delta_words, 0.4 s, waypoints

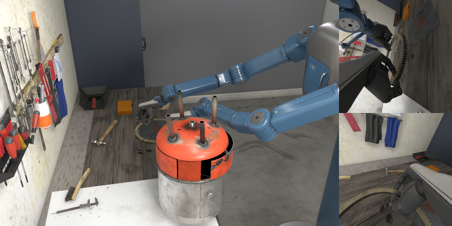R -203 1045 1791, -31 89 -32, -77 -3 64, 5, tips 25 46 154, 26 80 157, 9 64 89, -15 61 79, -31 59 73. L -10 1040 1626, -41 84 -35, 77 11 -63, 4, tips 25 -49 154, 28 -83 157, 9 -64 89, -14 -61 79, -31 -59 72. Camera 1218, -1 47 88, 100 3 0

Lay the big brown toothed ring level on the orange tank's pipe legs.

R up 102 tipaway 0 close 5t502520491i504482489m500499501r500501500l501500500 L up 102 tipaway 0 close 4t501483492i500517490m500500500r500500500l501501501
